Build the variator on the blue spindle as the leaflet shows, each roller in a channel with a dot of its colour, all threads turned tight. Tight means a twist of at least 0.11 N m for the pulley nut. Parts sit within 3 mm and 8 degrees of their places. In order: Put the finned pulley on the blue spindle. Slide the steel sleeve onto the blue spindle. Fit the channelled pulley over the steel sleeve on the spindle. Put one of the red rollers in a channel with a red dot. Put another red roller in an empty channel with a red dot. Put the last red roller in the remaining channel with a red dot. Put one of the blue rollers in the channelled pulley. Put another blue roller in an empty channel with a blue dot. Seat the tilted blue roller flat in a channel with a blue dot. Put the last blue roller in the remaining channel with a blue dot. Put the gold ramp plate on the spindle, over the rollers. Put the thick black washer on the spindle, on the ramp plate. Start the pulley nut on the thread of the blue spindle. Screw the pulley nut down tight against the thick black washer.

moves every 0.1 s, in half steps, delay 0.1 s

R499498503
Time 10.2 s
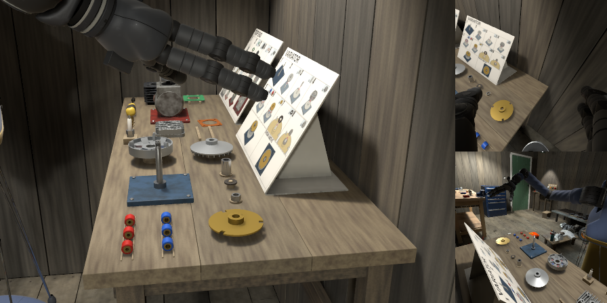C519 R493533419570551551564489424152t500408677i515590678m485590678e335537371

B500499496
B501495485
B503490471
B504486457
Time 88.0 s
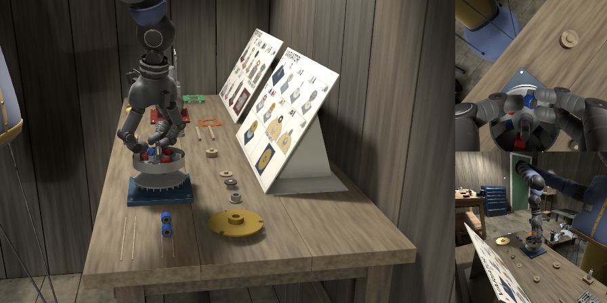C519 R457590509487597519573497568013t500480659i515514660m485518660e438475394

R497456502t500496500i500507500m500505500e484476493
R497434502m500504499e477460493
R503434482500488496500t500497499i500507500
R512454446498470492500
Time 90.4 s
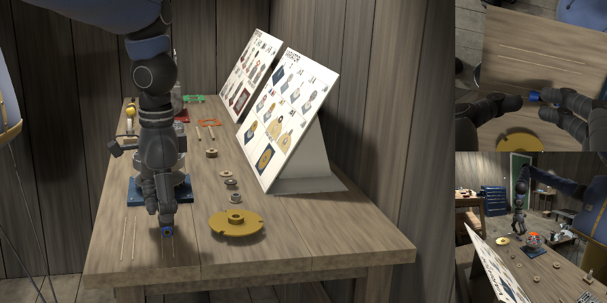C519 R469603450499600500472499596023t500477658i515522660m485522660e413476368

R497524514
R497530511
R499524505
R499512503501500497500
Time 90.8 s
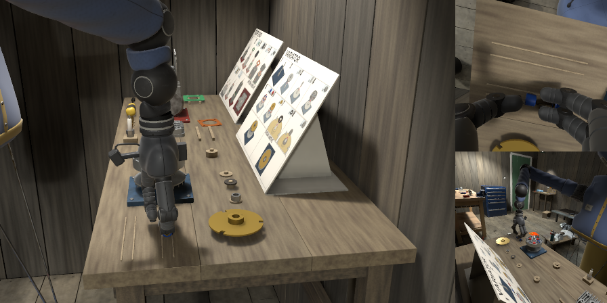C519 R469609452500600500472500596023t500477658i515522660m485522660e416479369

R497502502
hold
Rt500505500i500496500m500496500
Rt500506500m500495500
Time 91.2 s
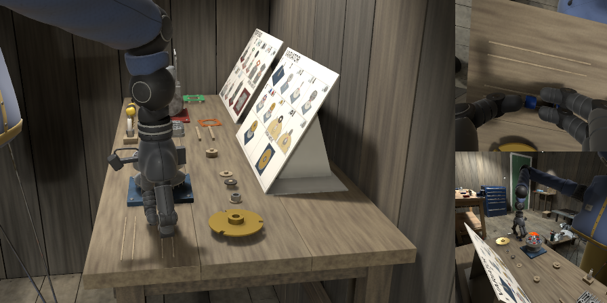C519 R469610452501600500472500596021t500478658i515521660m485521660e416480368

Ri500496500
Rt500503500i500496500m500495500
Rt500502500i500496500m500495500
Rt500503500i500496500m500495500
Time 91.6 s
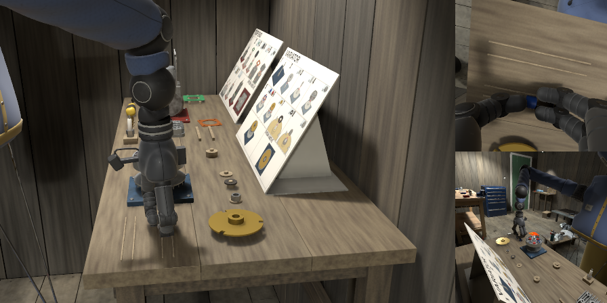C519 R469610452501600500472500596010t500483658i515516660m485515660e416480368

Rt500498500i500496500m500499500
Ri500496501m500500499
Ri500496500
Ri500495500m500501500
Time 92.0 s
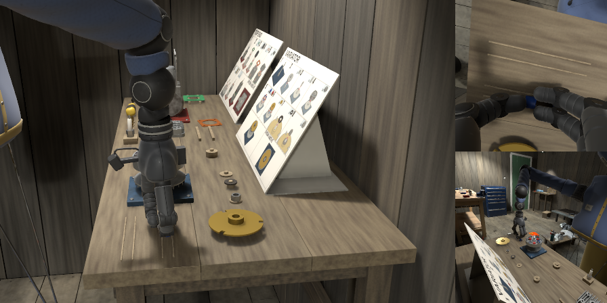C519 R469610452501600500472500596009t500481658i515512660m485515660e416480368

Rt500501500i500498500
Rt500503499i500500499m500498499
Rt500504500i500497500m500497500
Rt500505500i500497500m500495500
Rt500501499i500500501m500499499
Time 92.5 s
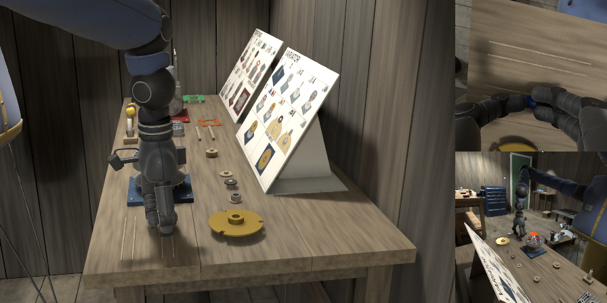C519 R469610452501600500472500596006t500483659i515508660m485515661e416480368

Rt500502498i500500499m500498498
Ri500501499
Rt500504499i500498499m500496498
hold
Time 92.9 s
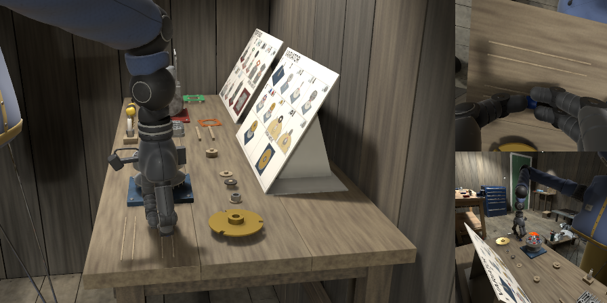C519 R469610452501600500472500596006t500483658i515508659m485515660e416480368

Rt500503499
hold
R499492503
R499472503e493486500
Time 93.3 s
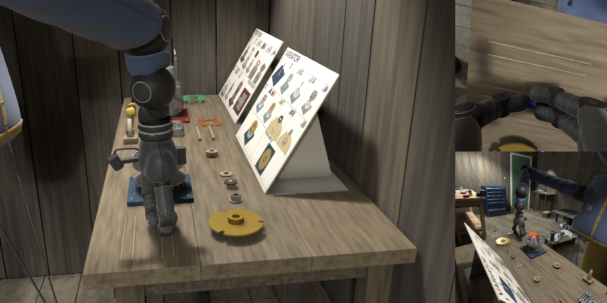C519 R469610452501600500472500596005t500484659i515506659m485515661e416480368

R498444501e483470499
R497414502e473458498
R496396505498498501500e471452499
R495390519497488502500e482442513
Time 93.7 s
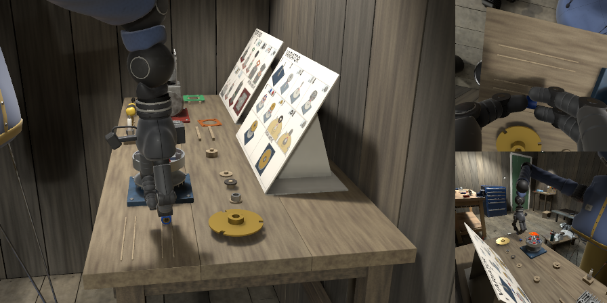C519 R469594452501600500472500596005t500484659i515506659m485515661e411471368

R490398538495476503500e501436532
R483420569491458508500e532434562
R477446593487440510500e559436591
R472474610487430513500e578446614
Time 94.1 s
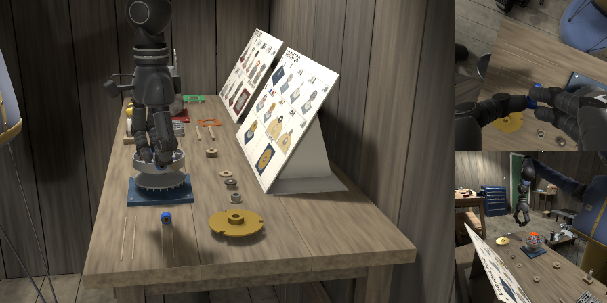C519 R466578464498600494446504584005t500484659i515506659m485515661e416457381

R471488615488428514500e582456621
R468498615488426519500e581464628
R470504609491430520500e573468634
R478524583493446516500e551468616
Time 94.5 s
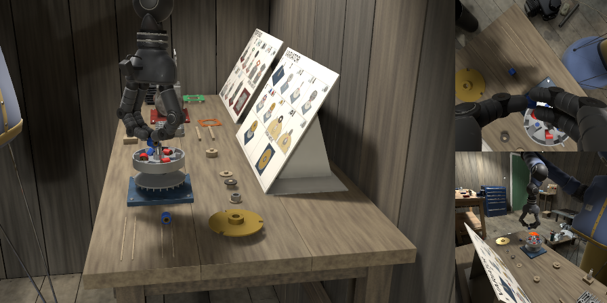C519 R460577487492598483411500545005t500484659i515506659m485515661e432448408

R487542552496468509500e538484582
R492546521500486504500e525508538
R496538505501496502500e519522508
R498520501
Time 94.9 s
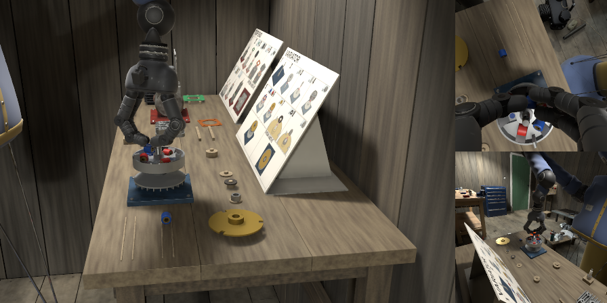C519 R458586493490597480405497531005t500484659i515506659m485515661e438447421

hold
hold
hold
hold
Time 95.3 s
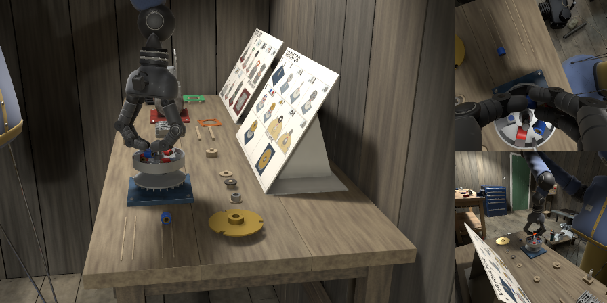C519 R458587493490598480405497531005t500484659i515506659m485515661e439447421

hold
R499508498500504500500
R499516498499508498500
R499516498499508498500
R498508501
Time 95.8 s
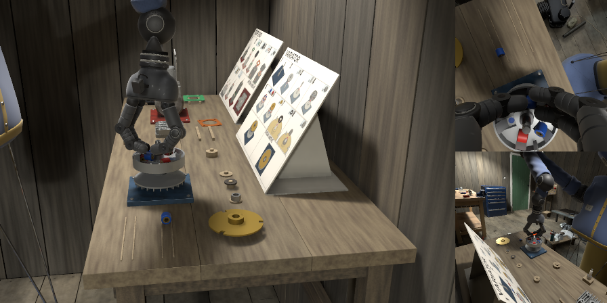C519 R458589493490598480406497535005t500484659i515506659m485515661e440450420

R498504501
R497504502
hold
hold
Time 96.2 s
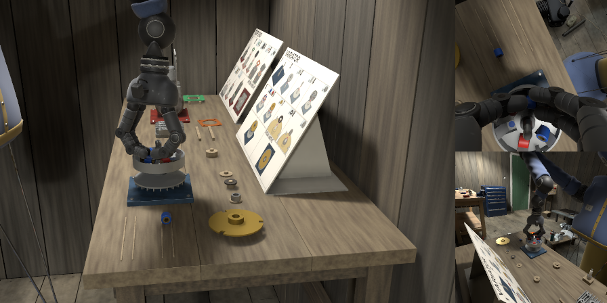C519 R458591493490598480407497536005t500484659i515506659m485515661e441450420

hold
R499498503
Rt500501499m500498499
Rt500501500m500499500
Rt500498500i500502500m500502500
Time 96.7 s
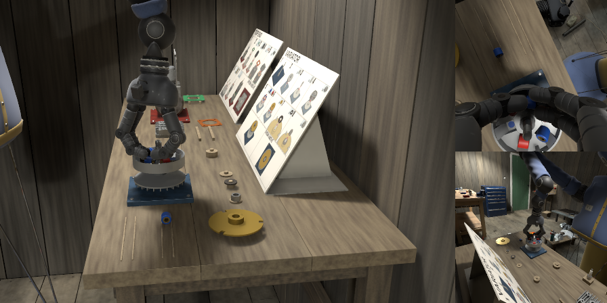C519 R458591493490598480407497536005t500484659i515506659m485515661e441450420

Rt500497500i500503500m500503500
Rt500496500i500505500m500505500
Rt500498500
Ri500502500
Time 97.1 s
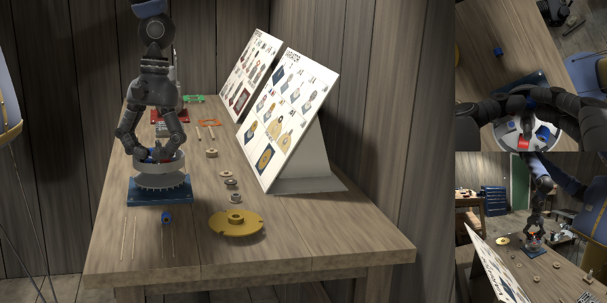C519 R458591493490598480407497536011t500480659i515509659m485518660e441450420

Rm500503501
R498490501
R498478501
R498456504t500493500i500513501m500508500
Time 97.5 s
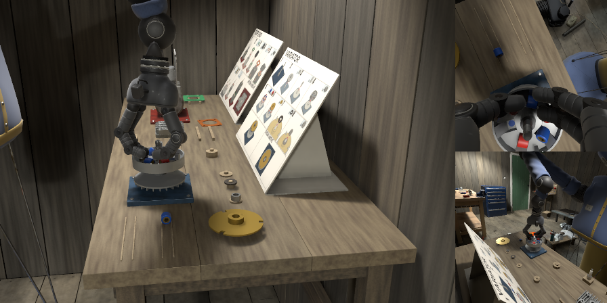C519 R458590493490598480407497536013t500480659i515511659m485521661e440449420

R498432504500504500500t500485501i500517501m500515500e470460492
R497432507502520496500t500486500i500518501m500512499
R494454513507546489500i500514500m500506499
R491480517511566487500i500508500
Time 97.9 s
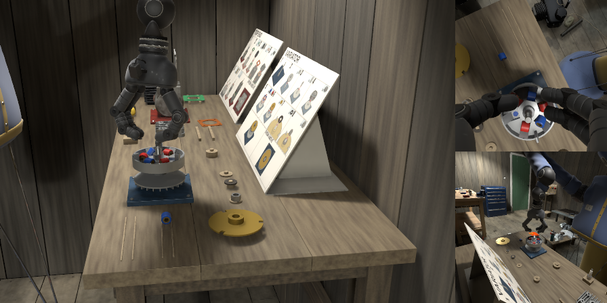C519 R458578494490598483410499544041t500467659i515527660m485533660e434444415

R492492519512574486500e486526445
R491496520512574488500e487526447
R490496522513574490500e487530447
R489498521515576494500e487536443
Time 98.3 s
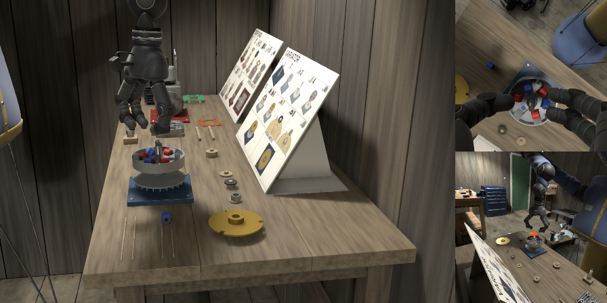C519 R456576497494600495445501583046t500465659i515533660m485533660e431449405

R491498520516574495500e484534442
R492498519518574499500e484538442
R491498520519574500500e483542445
R491498520518574503500e484542446
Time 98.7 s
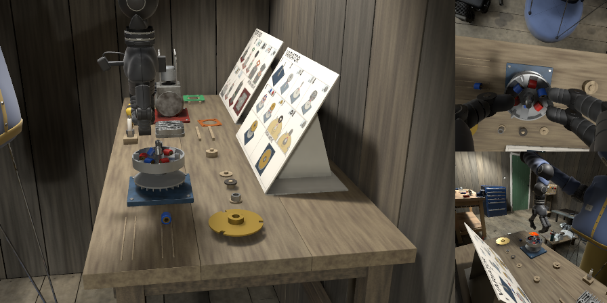C519 R455577501498600508496492600046t500465659i515533660m485533660e428455395

R491502520518574503500e484544449
R491504520520574507500e484546449
R491506520520574509500e484548446
R492512519521572511500e487554452
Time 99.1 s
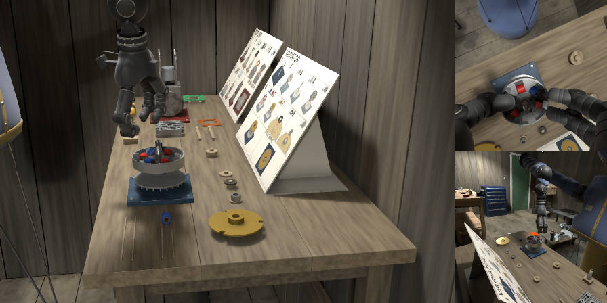C519 R454577505502598520548481586046t500465659i515533660m485533660e426463386

R491522520522570513500e487556454
R493532516519556512500
R494542510512536509500
R496538505505518504500
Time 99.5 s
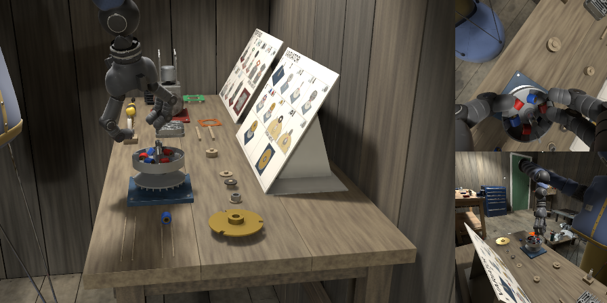C519 R452583509505595531581478554046t500465659i515533660m485533660e426473381

R498518504503506501500
R498502504
hold
hold
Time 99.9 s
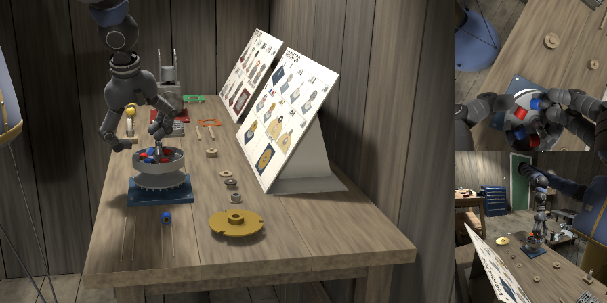C519 R452587509506594533584478549046t500465659i515533660m485533660e426476380

hold
R501508506499502503500
R502518508500506504500
R501522506500506504500
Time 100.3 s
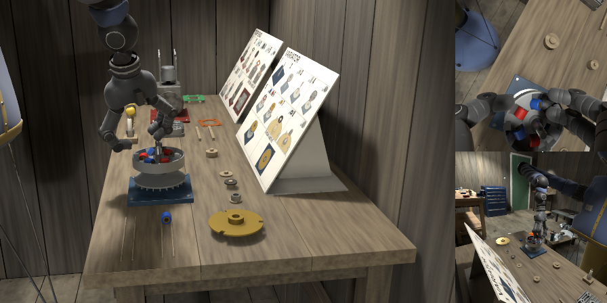C519 R452588510505594532585479548046t500465659i515533660m485533660e428477381

R497516502
R497508502e499504494
R497502502500500500500
hold
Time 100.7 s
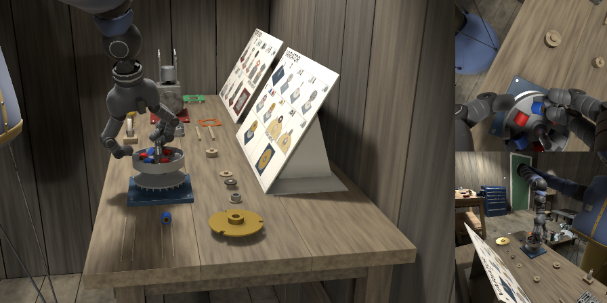C519 R452592510504594533586480546046t500465659i515533660m485533660e428478381

hold
hold
R496500500
R496504500
R496504500
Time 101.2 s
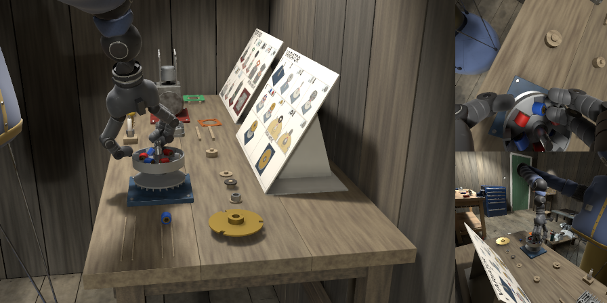C519 R452592510504594533586480546046t500465659i515533660m485533660e428479381

R496504500
R496502500
R497502502
R497502502
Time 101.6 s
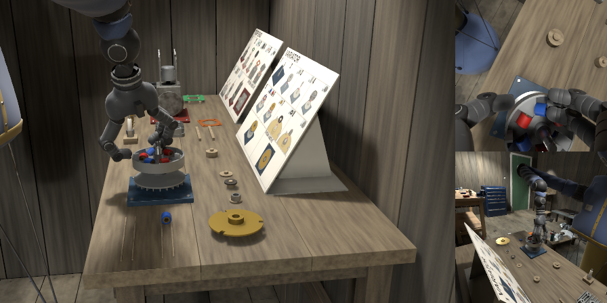C519 R452593509504594533586480547046t500465659i515533660m485534660e428480380

R497504502
hold
R498500501501500502500
hold
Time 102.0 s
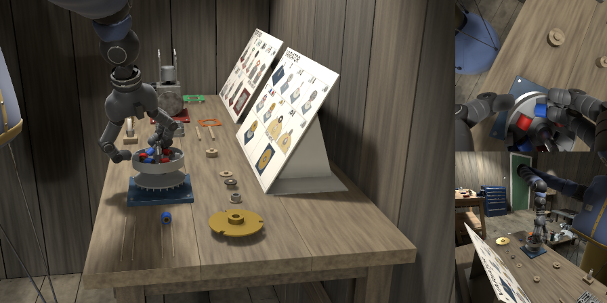C519 R451594509504594533586480547046t500465659i515533660m485534660e428480380

hold
hold
R499488503500496500500
R499480503500494500500
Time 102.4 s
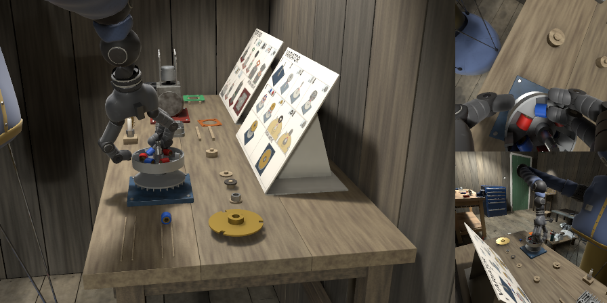C519 R452593509503594533586480547046t500465659i515533660m485534660e428480380

R493476500
R485478495499498498500
R479486492
R475494489
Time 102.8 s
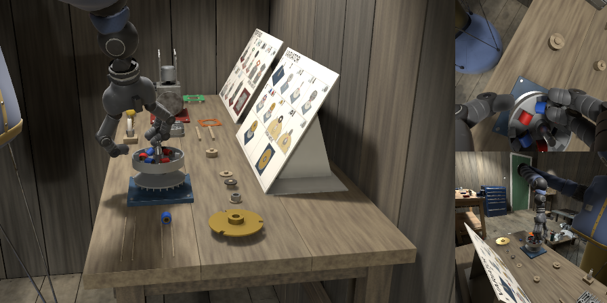C519 R449589508503594533585480549046t500465659i515533660m485533660e426478378

R483498494
hold
hold
R499498503
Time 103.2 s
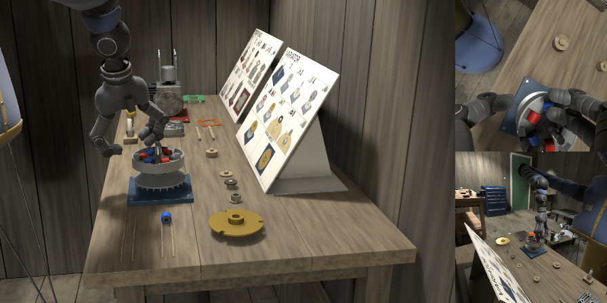C519 R447589507503594533585480549046t500465659i515533660m485533660e425478377

hold
hold
R512496509501502506500e502502499
R524496516504504511500e507506503
R523506514503504510500
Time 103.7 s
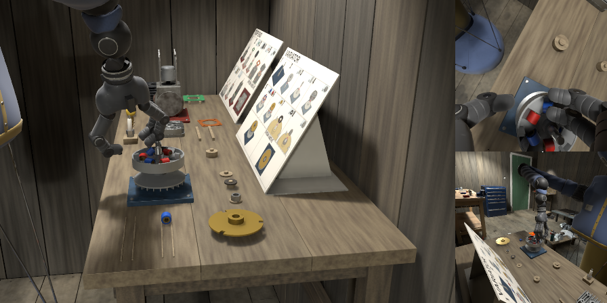C519 R449589508501594534586482548046t500465659i515533660m485533660e426478378

R511514507503504505500
R503512501
R497504499
R496502500
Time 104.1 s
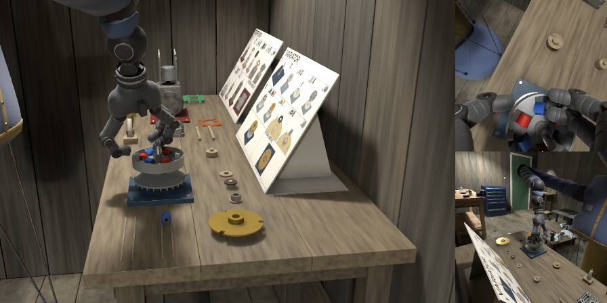C519 R451592509498593536587484546046t500465659i515533660m485533660e426481378

R497502502
R497502502
R495500503
hold
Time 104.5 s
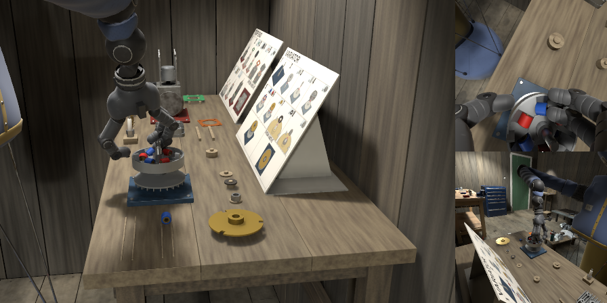C519 R451592509498593536587484546046t500465659i515533660m485534660e427481378

R495498503
R498498501
R501500497
R502500496
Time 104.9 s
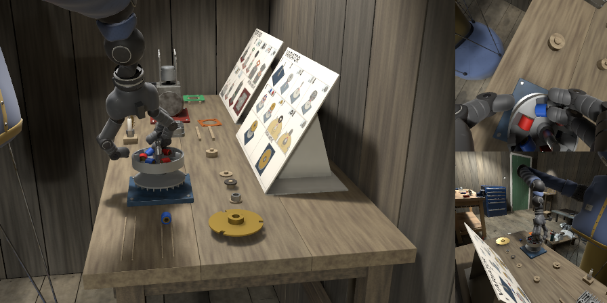C519 R451592509498593536587484546046t500465659i515533660m485534660e426482377

R502500496
hold
R498498501m500499500
R496498505
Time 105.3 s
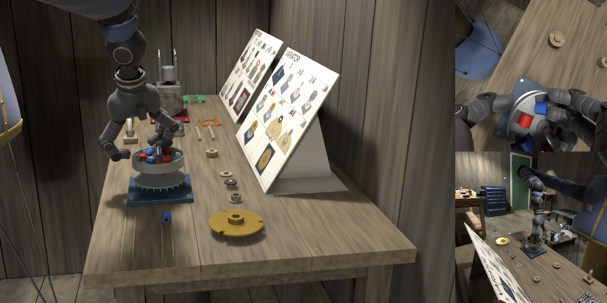C519 R451593508498593536587484546046t500465659i515533660m485534660e426482377

R496498505
R497496507
R500492504m500499500
R503490505
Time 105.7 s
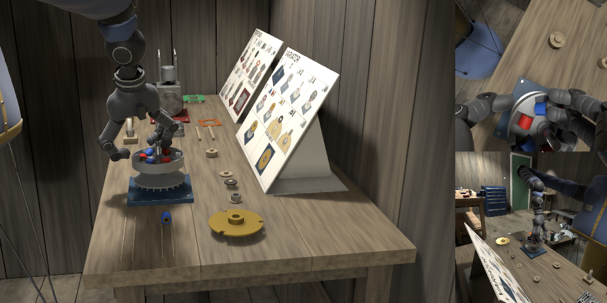C519 R451592508498593536587484546046t500465659i515533660m485533660e426482377

R503490505
hold
R499496503m500501500
hold
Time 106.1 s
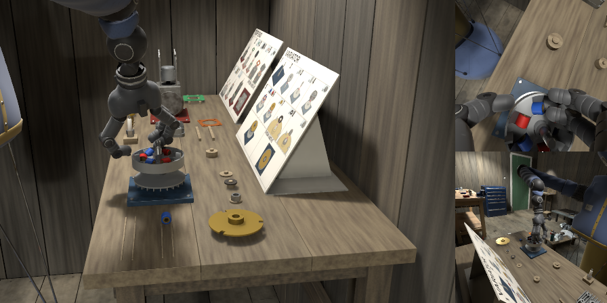C519 R452591509498593536587484546046t500465659i515533660m485533660e426481378

hold
R499472503t500507499i500492500m500491500
R499448503499496498500t500511499i500488500m500488500e482468497
R498434501495480491500t500511500i500488500m500488500e482450506
R498440501491462485500t500501500i500501500m500500499e490448515
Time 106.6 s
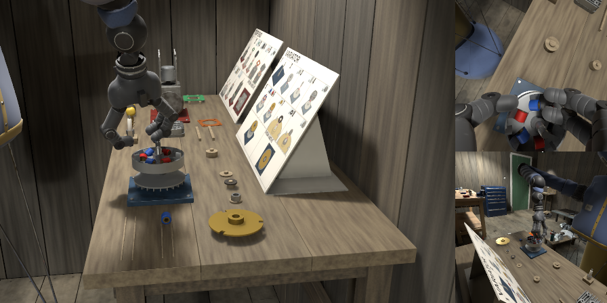C519 R452583509499594535584482551027t500474658i515523660m485524660e424475378

R501458502488444479500t500500499i500501499m500500499e500452523
R503480501486430476500t500501500i500497500m500497500e509460530
R504492500485424474500t500503500i500495500e512464535
R504492500483424475500t500504501e512462532
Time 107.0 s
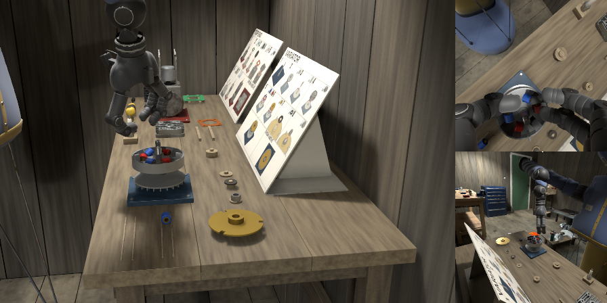C519 R453578508500597526549477584024t500475658i515522660m485521660e425465385

R502494499482424478500t500501500i500500499m500499500e514464538
R502494499483424480500t500502499i500499499m500499499
R503496501483422482500t500499499i500500501m500499500e513466541
R503496498481422484500t500501499i500498500m500498499
